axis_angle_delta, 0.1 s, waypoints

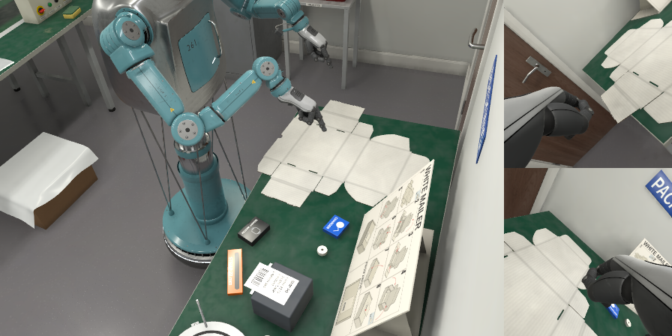R 511 -84 964, 4 0 -100, 100 -6 4, 0, tips 34 79 93, 21 106 124, 5 40 64. L 416 298 942, 3 0 -100, -100 5 -3, 0, tips 33 -80 93, 21 -106 124, 5 -40 64. Base. Camera 906 -1127 1880, -36 62 -69, 91 41 -10

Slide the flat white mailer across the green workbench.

right position: 0.8 -8.8 -4.8; rotation: -0.05 -0.62 -0.78 3.1; thumb: 0.0 0.0 0.0; middle: 0.0 0.0 0.0
left position: 8.2 -4.4 -2.5; rotation: -0.13 -0.60 -0.79 2.8; thumb: 0.0 0.0 0.0; index: 0.0 0.0 0.0; middle: 0.0 0.0 0.0
base: 0.0 0.0 0.0
